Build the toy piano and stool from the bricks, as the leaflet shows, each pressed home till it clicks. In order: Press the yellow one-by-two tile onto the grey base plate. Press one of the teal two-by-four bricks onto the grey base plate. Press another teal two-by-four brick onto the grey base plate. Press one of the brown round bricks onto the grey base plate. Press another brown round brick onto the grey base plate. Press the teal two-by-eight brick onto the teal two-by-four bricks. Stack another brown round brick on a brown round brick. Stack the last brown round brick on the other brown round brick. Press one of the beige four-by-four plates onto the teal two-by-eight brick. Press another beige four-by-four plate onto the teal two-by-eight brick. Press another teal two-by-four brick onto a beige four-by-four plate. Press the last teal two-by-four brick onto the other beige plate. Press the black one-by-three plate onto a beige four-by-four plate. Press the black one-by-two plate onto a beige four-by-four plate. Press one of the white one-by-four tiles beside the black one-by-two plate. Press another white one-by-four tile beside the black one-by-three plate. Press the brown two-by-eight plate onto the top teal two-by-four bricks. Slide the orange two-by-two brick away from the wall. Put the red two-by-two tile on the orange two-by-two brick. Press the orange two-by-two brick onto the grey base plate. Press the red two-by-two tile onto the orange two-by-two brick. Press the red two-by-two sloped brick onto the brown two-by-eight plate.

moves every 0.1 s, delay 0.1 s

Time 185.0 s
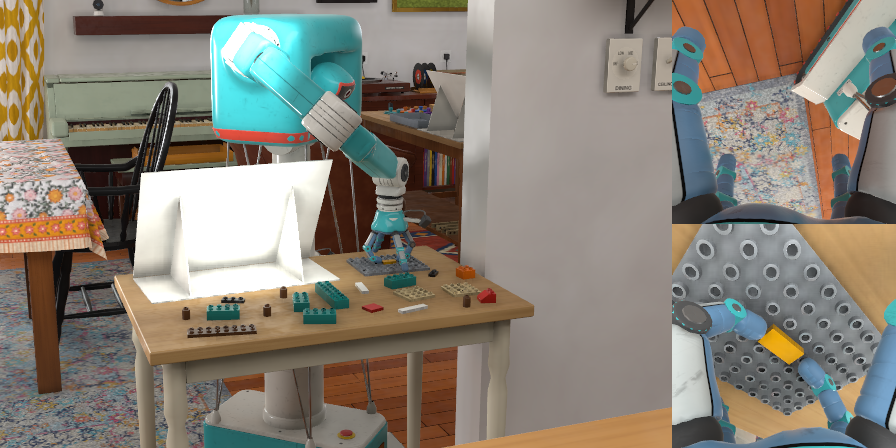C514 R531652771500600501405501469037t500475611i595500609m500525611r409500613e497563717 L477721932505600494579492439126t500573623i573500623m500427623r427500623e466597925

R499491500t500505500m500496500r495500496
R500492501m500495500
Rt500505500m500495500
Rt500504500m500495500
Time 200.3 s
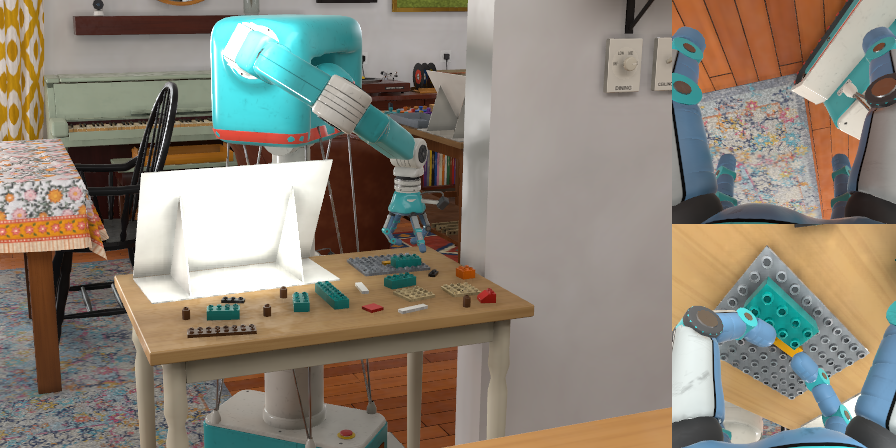C514 R540641768499600500405499470021t500483611i596500609m500517612r404500608e502555717 L477721932505600494579492439126t500573623i573500623m500427623r427500623e466597925

Rt500461514i482500512m500540514r518500512
Rt500456508i480500512m500547507r519500511
Rt500465501i485500508m500533500r515500508
Rt500480497m500520497
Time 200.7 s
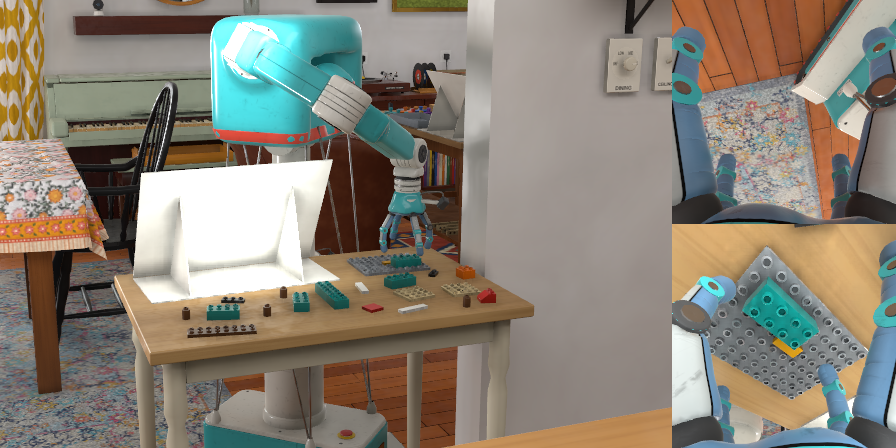C514 R540641768499600500405499470105t500441626i579500621m500559626r421500620e502555717 L477721932505600494579492439126t500573623i573500623m500427623r427500623e466597925

hold
hold
R499496497500502500500t500504499i495500500m500497499r505500500
R499494493500504500500t500512500i488500500m500488500r512500500
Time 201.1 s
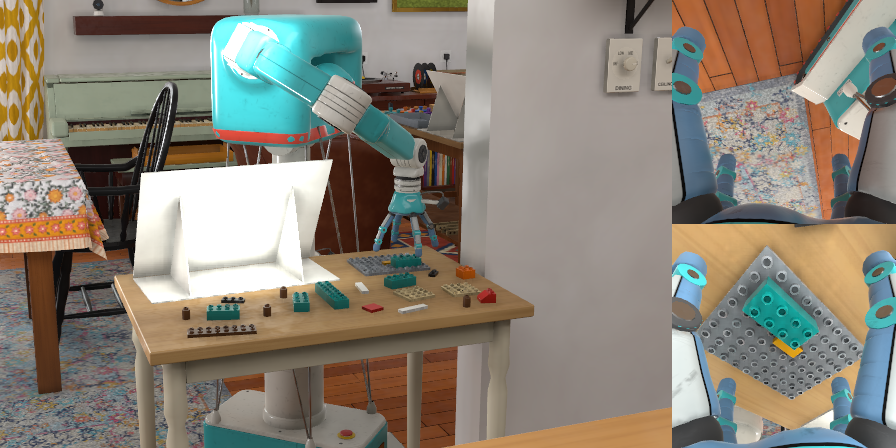C514 R540641768499600500404499470126t500428623i573500623m500572624r427500623e502555717 L477721932505600494579492439126t500573623i573500623m500427623r427500623e466597925

R498494489500505500500t500512500i489500500r512500500
R498495487500506500500t500510500i489500500m500490500r511500500
R498497486500506500500t500506500i489500500m500490500r511500500
R497497487500506500500t500505500i489500500m500490500r511500500
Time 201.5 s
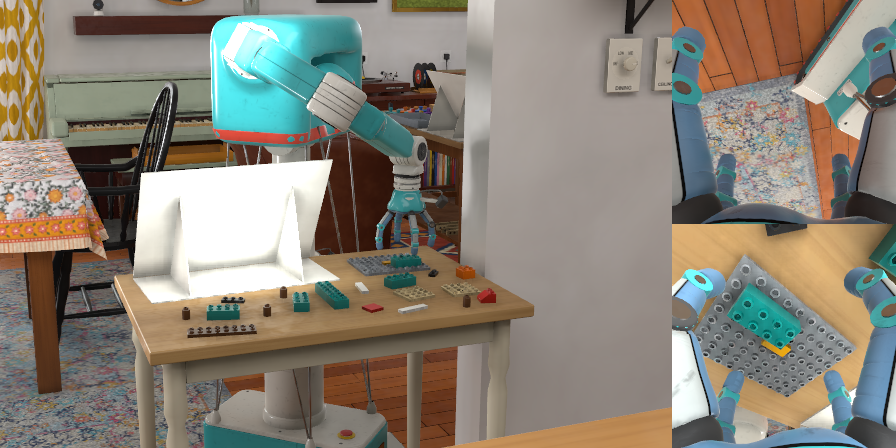C514 R540639763499600500402499478104t500442624i559500624m500559624r441500623e499553714 L477721932505600494579492439126t500573623i573500623m500427623r427500623e466597925

R497497487500507500500t500504500i490500500m500490500r511500500
R498498487500507500500t500505500i489500500m500490500r511500500
R498498486500507500500t500507500i489500500m500490500r512500500
R498498486500507500500t500508500i489500500m500489500r512500500
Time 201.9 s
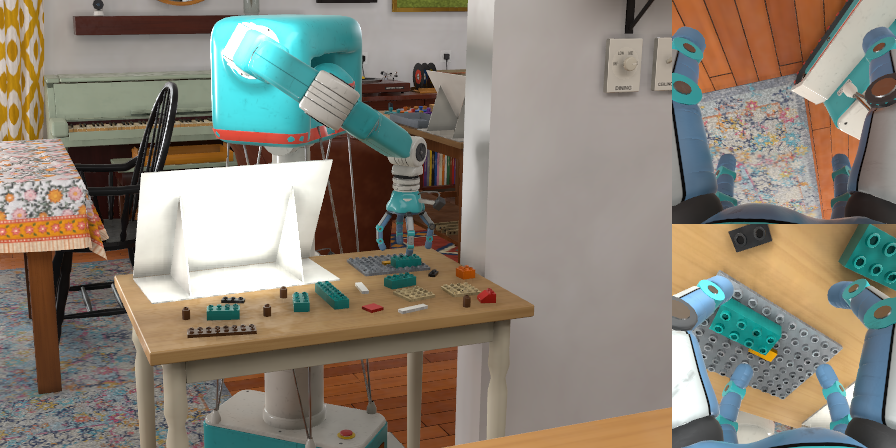C514 R538638758499600500401499488087t500447624i547500624m500547624r454500623e495552711 L477721932505600494579492439126t500573623i573500623m500427623r427500623e466597925

R498499486500506499500t500509500i490500500m500489500r505500500
R498499487500506499500t500508500i495500500m500495500r505500500
R497499487500507500500t500509500i496500500m500495500r504500500
R497499487500507500500t500502499i494500499m500494499r506500499e494495495
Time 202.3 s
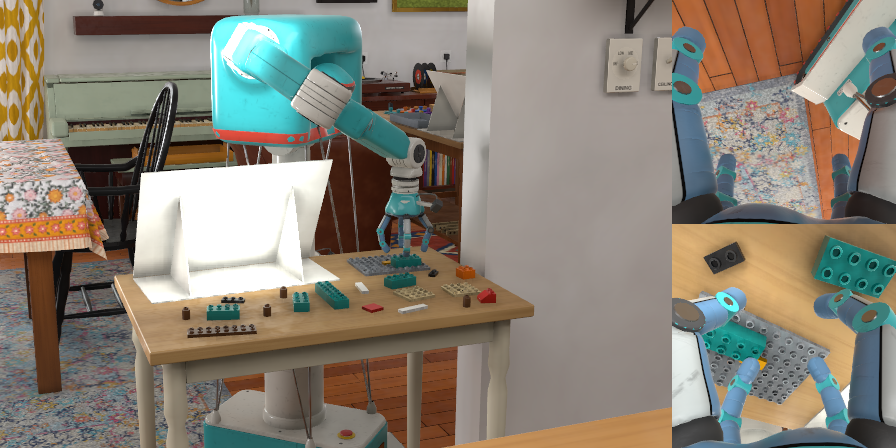C514 R538638752500600500400500498067t500458624i537500624m500538624r462500623e491551708 L477721932505600494579492439126t500573623i573500623m500427623r427500623e466597925

R498499486500507500500t500511498i482500495m500481495r519500495
R498499486500506500500t500503499i497500499m500496499r503500499
R497500487500506500500t500511498i489500497m500489497r511500497
R498500487500507500500t500500501i509500502m500509502r491500502
